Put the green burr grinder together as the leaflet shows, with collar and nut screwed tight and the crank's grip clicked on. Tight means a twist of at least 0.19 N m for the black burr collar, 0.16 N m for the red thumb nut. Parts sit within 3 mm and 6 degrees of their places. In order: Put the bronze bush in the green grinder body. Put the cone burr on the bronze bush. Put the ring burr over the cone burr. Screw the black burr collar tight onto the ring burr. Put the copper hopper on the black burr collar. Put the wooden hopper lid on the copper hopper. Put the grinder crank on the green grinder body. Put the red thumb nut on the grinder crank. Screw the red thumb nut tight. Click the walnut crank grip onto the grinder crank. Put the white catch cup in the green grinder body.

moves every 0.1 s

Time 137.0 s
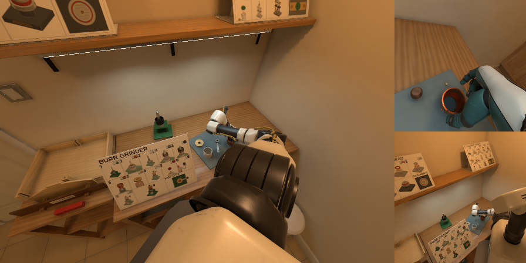C549 R563671387508597521592501461048t515504624i515590625m506543574r490540566l478539559e571596320 E445549

hold
hold
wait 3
R498498500
hold
hold
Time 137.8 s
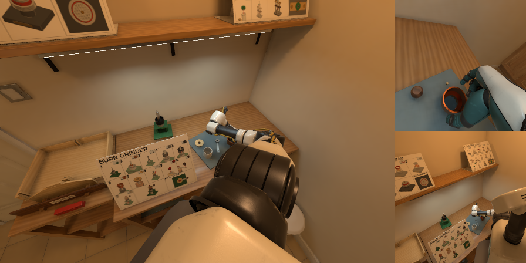C549 R563671388508597521592500462048t515504624i515590625m506543574r490540566l478539559e570598319 E445549

hold
R500504499t500503500i500497500
R500510499t500508500i500493500m500500498r500500498l501501499
R500513499t500503500i500498500m500500499r499500500l501500500
R499510500t500499500i500501500m500500501r500500501
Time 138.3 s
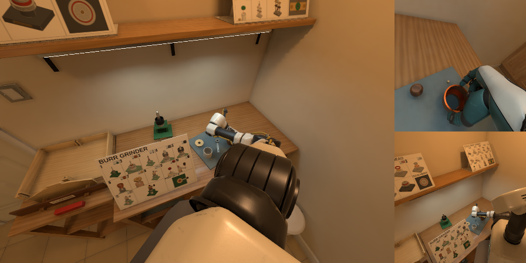C549 R563675388508597521592500462040t515509624i515585626m506544573r490540565l479539559e567601318 E445549

R499506500m500500501r500500501l500500501
hold
hold
Rt500505500i500496500
Rt500505500
Ri500496500
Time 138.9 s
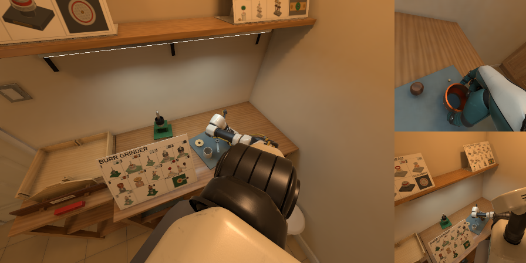C549 R563677388508597521592500462039t515510624i515585626m506544574r490540566l479539560e565603317 E445549

Rt500504500i500495500
hold
Rt500499500i500499500
Rt500505500i500495500m500500499r500500499l500500499
Rt501510499i501490499m500500497r500500497l501500497
Rt501514499i501487499
Ri501488499m500500497r500500497l501501497
Rt500514499i501486499m500500497r500500497l501500497
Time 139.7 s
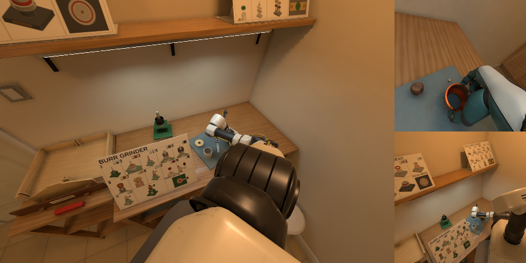C549 R563677388508597521592500462036t515512624i515582625m506544571r490540563l479539556e565603317 E445549

Rm500500497l500500498
Rm500500497r500500497l500500498
Rm500500497l500500498
Rm500500497r500501497l500501498
hold
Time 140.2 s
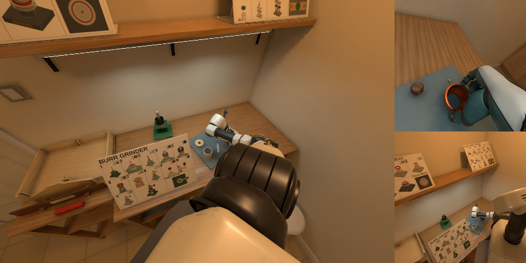C549 R563677388508597521592500462036t515512625i515581626m506544566r490540559l479540553e565603317 E445549

R500493499m500500497r500501498l500501498
R500484499
R497473500500499500500
R492466503500497500500m500501499r500501499l500501499
R483465509499493500500
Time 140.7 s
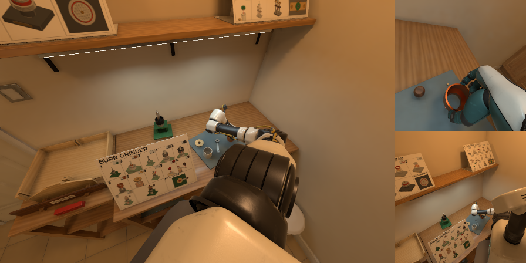C549 R562668388508597522593501463036t515512625i515581626m506544563r490541557l478541551e571595320 E445549

R472469515499488500500
R463475520500484500500t501514498r499502499
R458480522500482500500
R456483523500481499500
R454483522500480499500
